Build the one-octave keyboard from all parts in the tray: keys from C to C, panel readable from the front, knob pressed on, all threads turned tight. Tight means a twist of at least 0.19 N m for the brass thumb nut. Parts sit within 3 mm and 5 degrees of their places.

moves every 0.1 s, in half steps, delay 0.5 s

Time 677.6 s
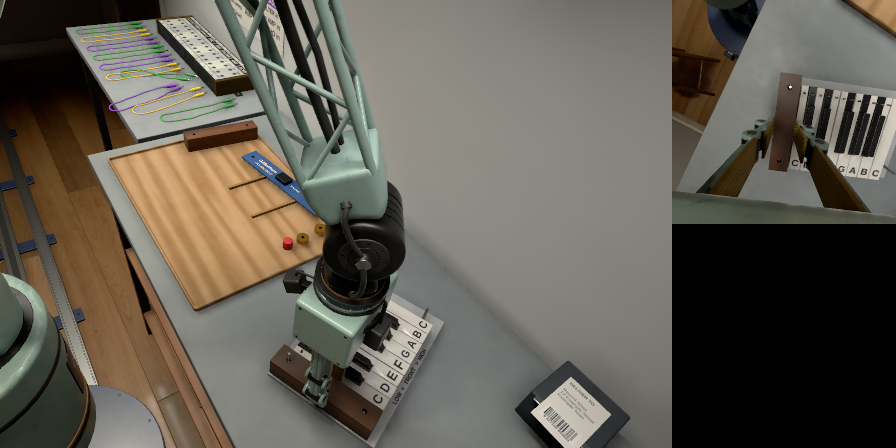C543 R523665333500600500554500584038e464479337

hold
R500486500
R497470504
R491454519
R485446542
R470452572500496500500
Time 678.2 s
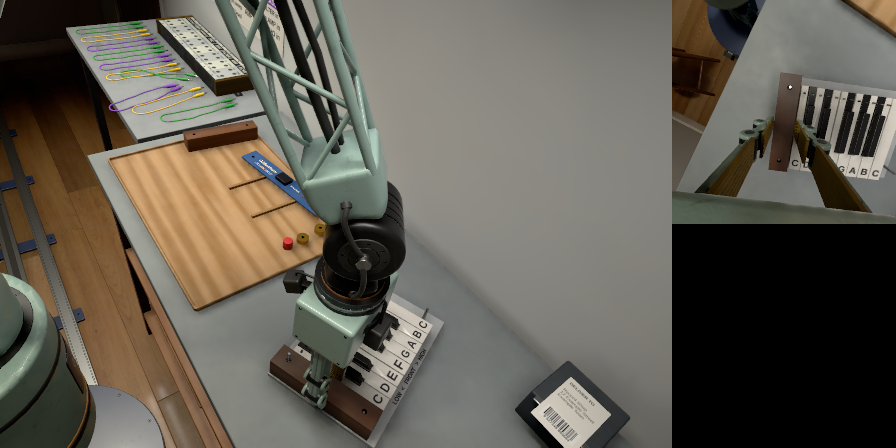C543 R523665333500600500554500584043e464479337

R460466595500492500506
R453482610500488502500
R453490614502484502500
R452496616504478503500
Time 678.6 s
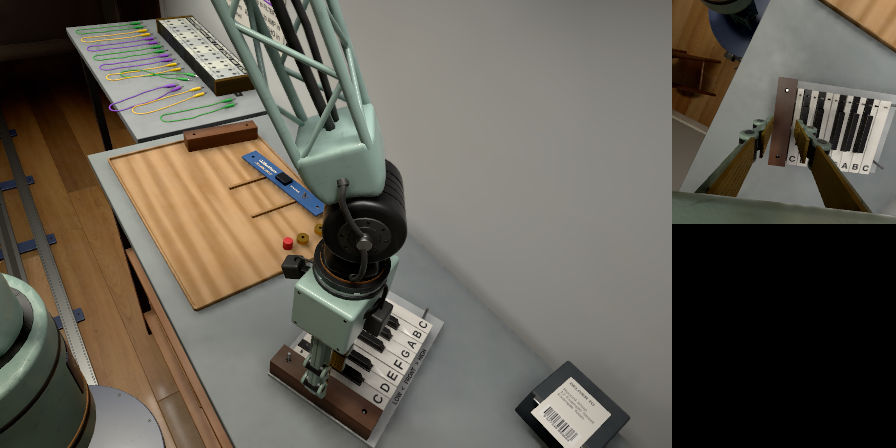C543 R522658336500600500554500584043e459476338

R450500615506476503500
R452502616506476503500
R450502615506474503500
R450502615506474503500
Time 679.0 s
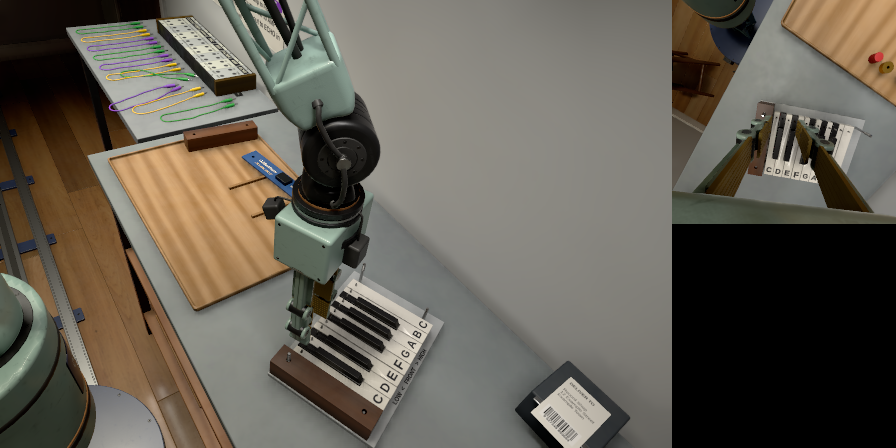C543 R513652356501600498549501587049e447470348

R450500615506474503500
R450500617506474503500
R450502617506474503500
R450502617506474503500
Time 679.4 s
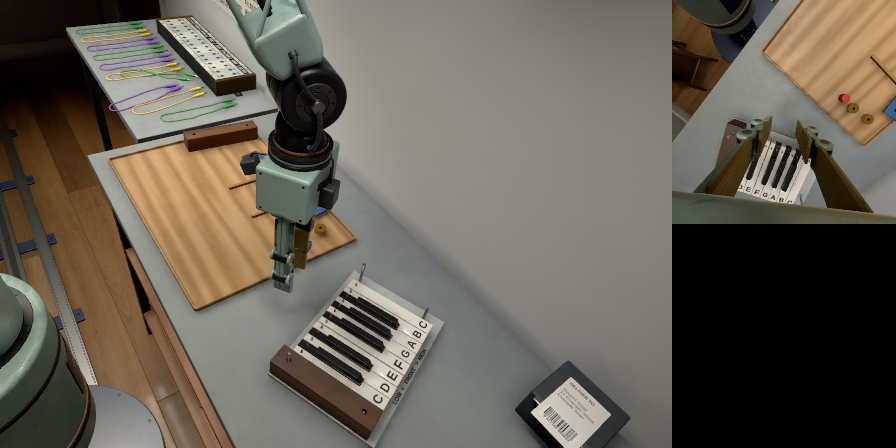C543 R503651380501600497533502594049e441469360

R452502616507476505500
R452502616507476505500
R452504616506474503500
R450502617506474503500
